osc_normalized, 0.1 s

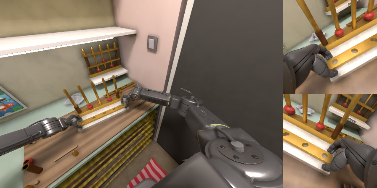R 616 -146 49, -2 31 -95, 100 7 0, 42, tips 12 12 105, 20 66 105, 6 67 106, -8 34 56, -18 33 50. L 594 158 49, 2 -31 -95, -100 -7 0, 41, tips 12 -13 104, 20 -66 105, 5 -66 105, -8 -34 55, -18 -33 50. Base. Camera 129 -39 592, 66 -34 -67, -46 -89 0

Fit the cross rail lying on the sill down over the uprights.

[0.000, 0.000, 0.000, 0.000, 0.000, 0.000, 0.01, 0.000, 0.009, 0.000, 0.000, -0.010, 0.000, 0.000, -0.015, -0.001, 0.000, 0.000, 0.000, 0.000, 0.000, 0.000, 0.000, 0.000, 0.000, 0.000, 0.000, 0.000, 0.02, -0.001, -0.013, 0.001, 0.000, 0.010, 0.000, 0.000, 0.007, 0.000, 0.000, 0.000, 0.000, 0.000, 0.000, 0.000, 0.000, 0.000, 0.000]
